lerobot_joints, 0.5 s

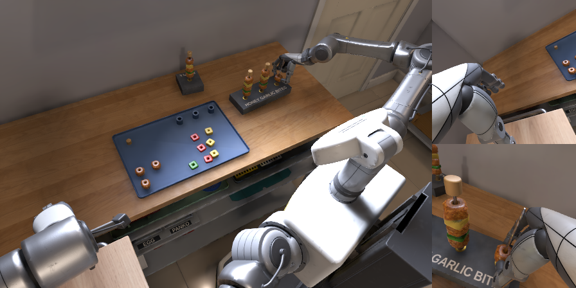R joints 30 105 -43 104 -74 32 -153, 549 -452 70, 6 34 -94, 98 -20 0, 15, tips 16 29 122, 18 72 124, 7 48 72, -11 45 63. L joints 124 128 -86 108 -75 90 -172, 359 504 324, 0 0 -100, -100 0 0, 104, tips 9 10 133, 25 -112 135, 6 -113 135, -11 -113 131. Torso joints 554. Camera 33 485 967, 39 -45 -80, -69 -72 6
{"right_j1.pos": 29.5, "right_j2.pos": 105.4, "right_j3.pos": -42.9, "right_j4.pos": 103.5, "right_j5.pos": -74.1, "right_j6.pos": 32.2, "right_j7.pos": -153.3, "right_grip.pos": 15, "right_thumb_x.pos": 16.1, "right_thumb_y.pos": 28.8, "right_thumb_z.pos": 122.2, "right_index_x.pos": 17.9, "right_index_y.pos": 72.1, "right_index_z.pos": 123.8, "right_middle_x.pos": 7.0, "right_middle_y.pos": 48.0, "right_middle_z.pos": 71.9, "right_ring_x.pos": -10.7, "right_ring_y.pos": 44.8, "right_ring_z.pos": 63.4, "left_j1.pos": 123.6, "left_j2.pos": 128.2, "left_j3.pos": -85.7, "left_j4.pos": 108.1, "left_j5.pos": -74.8, "left_j6.pos": 90.1, "left_j7.pos": -172.3, "left_grip.pos": 100, "left_thumb_x.pos": 8.8, "left_thumb_y.pos": 10.0, "left_thumb_z.pos": 133.1, "left_index_x.pos": 24.9, "left_index_y.pos": -112.5, "left_index_z.pos": 134.8, "left_middle_x.pos": 6.5, "left_middle_y.pos": -112.6, "left_middle_z.pos": 135.3, "left_ring_x.pos": -11.3, "left_ring_y.pos": -113.3, "left_ring_z.pos": 131.3, "t1.pos": 553.7}

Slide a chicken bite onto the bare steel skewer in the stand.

{"right_j1.pos": 29.9, "right_j2.pos": 106.1, "right_j3.pos": -42.4, "right_j4.pos": 103.5, "right_j5.pos": -73.0, "right_j6.pos": 33.1, "right_j7.pos": -153.6, "right_grip.pos": 19, "right_thumb_x.pos": 15.9, "right_thumb_y.pos": 25.6, "right_thumb_z.pos": 122.1, "right_index_x.pos": 17.9, "right_index_y.pos": 75.2, "right_index_z.pos": 123.8, "right_middle_x.pos": 7.0, "right_middle_y.pos": 48.0, "right_middle_z.pos": 71.8, "right_ring_x.pos": -10.7, "right_ring_y.pos": 44.8, "right_ring_z.pos": 63.3, "left_j1.pos": 123.6, "left_j2.pos": 128.2, "left_j3.pos": -85.7, "left_j4.pos": 108.1, "left_j5.pos": -74.8, "left_j6.pos": 90.1, "left_j7.pos": -172.3, "left_grip.pos": 100, "left_thumb_x.pos": 8.8, "left_thumb_y.pos": 10.0, "left_thumb_z.pos": 133.1, "left_index_x.pos": 24.9, "left_index_y.pos": -112.5, "left_index_z.pos": 134.8, "left_middle_x.pos": 6.5, "left_middle_y.pos": -112.6, "left_middle_z.pos": 135.3, "left_ring_x.pos": -11.3, "left_ring_y.pos": -113.3, "left_ring_z.pos": 131.3, "t1.pos": 553.8}
